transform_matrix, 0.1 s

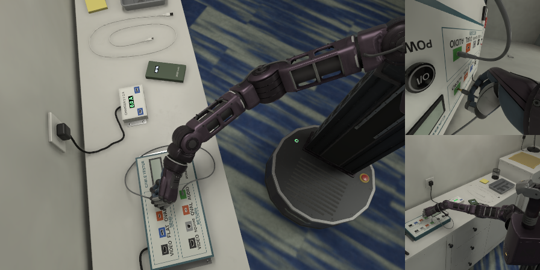R 626 -494 863, 64 -51 -57, 63 78 1, 0, tips 15 31 90, 17 44 92, 5 38 54, -8 36 48, -18 34 44. Camera 681 -296 1681, -33 -21 -92, -54 84 0
matrix: -0.442 0.628 0.641 0.626 0.362 0.778 -0.513 -0.494 -0.821 0.005 -0.571 0.863; gripper: 0.000; thumb: 0.015 0.031 0.090; index: 0.017 0.044 0.092; middle: 0.005 0.038 0.054; ring: -0.008 0.036 0.048; little: -0.018 0.034 0.044

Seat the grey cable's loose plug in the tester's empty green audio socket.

matrix: -0.444 0.627 0.640 0.622 0.362 0.779 -0.511 -0.491 -0.820 0.005 -0.573 0.860; thumb: 0.016 0.037 0.087; index: 0.017 0.038 0.089; ring: -0.008 0.036 0.047; little: -0.018 0.035 0.044
